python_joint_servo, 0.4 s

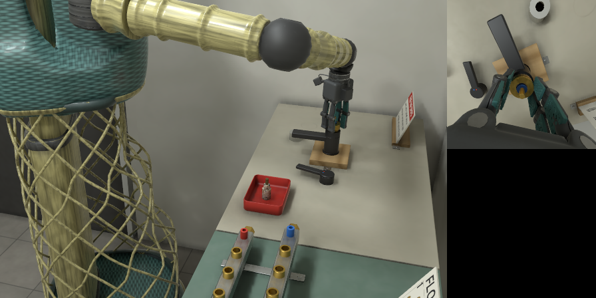R joints 86 39 75 96 85 73 -58, 767 -156 126, 0 0 -100, 90 44 0, 39. Torso joints 845. Base. Camera 203 -1614 842, 12 87 -47, 99 -14 0
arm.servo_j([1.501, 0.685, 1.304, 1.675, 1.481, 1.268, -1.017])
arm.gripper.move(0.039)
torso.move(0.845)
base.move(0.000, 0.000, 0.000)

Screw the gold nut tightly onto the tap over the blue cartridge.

arm.servo_j([1.487, 0.685, 1.323, 1.674, 1.471, 1.280, -0.197])
arm.gripper.move(0.029)
base.move(0.000, 0.000, 0.001)
